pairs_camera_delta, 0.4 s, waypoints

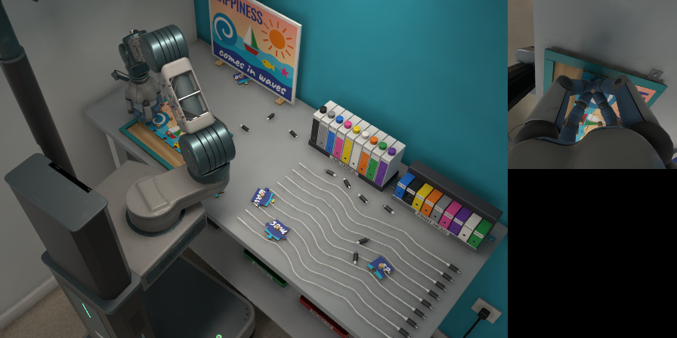R -351 -178 1732, -1 63 78, 94 -25 21, 6, tips 0 -12 157, 13 0 157, 0 13 157, -12 0 157. Base. Camera 1270, 1 -63 -77

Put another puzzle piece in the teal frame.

position x=+0 y=+4 z=+5 rotation rx=+0.1 ry=+0.0 rz=+0.0 grip=-6 thumb thumb_x=+0 thumb_y=-1 thumb_z=+0 index index_x=+0 index_y=+0 index_z=+0 middle middle_x=+0 middle_y=+0 middle_z=+0 ring ring_x=+0 ring_y=+0 ring_z=+0 | base forward=+0 left=+0 turn_left=+0.0
